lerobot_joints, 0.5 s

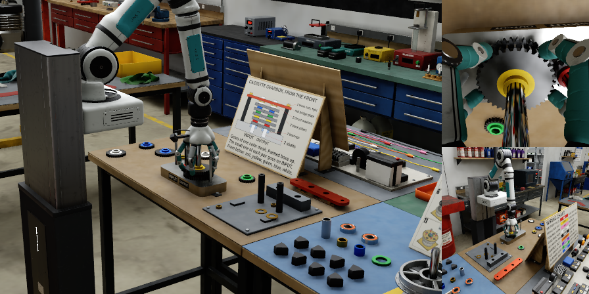R joints 11 35 135 0 10 -45, 396 -66 60, 0 0 -100, 84 54 0, 90, tips 0 -54 146, 52 -17 146, 31 43 146, -30 42 146, -49 -16 146. Torso joints 839. Base. Camera -803 -1834 817, 56 77 -31, 81 -59 2
{"j1.pos": 11.3, "j2.pos": 35.3, "j3.pos": 135.0, "j4.pos": 0.3, "j5.pos": 9.9, "j6.pos": -44.5, "grip.pos": 57, "thumb_x.pos": 0.0, "thumb_y.pos": -54.0, "thumb_z.pos": 146.0, "index_x.pos": 51.9, "index_y.pos": -16.8, "index_z.pos": 146.1, "middle_x.pos": 30.9, "middle_y.pos": 43.0, "middle_z.pos": 145.9, "ring_x.pos": -29.9, "ring_y.pos": 41.9, "ring_z.pos": 145.9, "little_x.pos": -49.4, "little_y.pos": -16.0, "little_z.pos": 146.1, "t1.pos": 838.7, "forward.pos": 0.0, "left.pos": 0.0, "turn_left.pos": 0.0}

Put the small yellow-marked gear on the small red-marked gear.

{"j1.pos": 11.2, "j2.pos": 35.2, "j3.pos": 135.1, "j4.pos": 0.2, "j5.pos": 9.8, "j6.pos": -44.4, "grip.pos": 62, "thumb_x.pos": 0.0, "thumb_y.pos": -58.0, "thumb_z.pos": 146.0, "index_x.pos": 54.3, "index_y.pos": -17.9, "index_z.pos": 147.2, "middle_x.pos": 33.2, "middle_y.pos": 46.0, "middle_z.pos": 147.0, "ring_x.pos": -33.8, "ring_y.pos": 46.7, "ring_z.pos": 146.1, "little_x.pos": -54.4, "little_y.pos": -17.6, "little_z.pos": 147.1, "t1.pos": 838.7, "forward.pos": 0.0, "left.pos": 0.0, "turn_left.pos": 0.0}
